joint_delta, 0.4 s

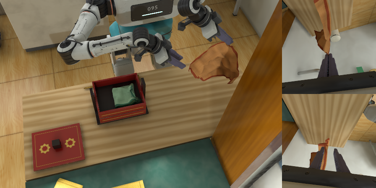R joints 93 35 -72 109 106 -64 -9, 420 46 240, 7 69 -72, -99 10 0, 36. L joints 144 6 -123 76 109 -115 121, 475 211 381, 15 71 -69, -98 21 0, 1. Torso joints 247. Base. Camera 1152 -358 1227, -53 16 -84, 28 96 1

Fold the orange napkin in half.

R462445516399556454325500 L500500500499500500500499 B500500500
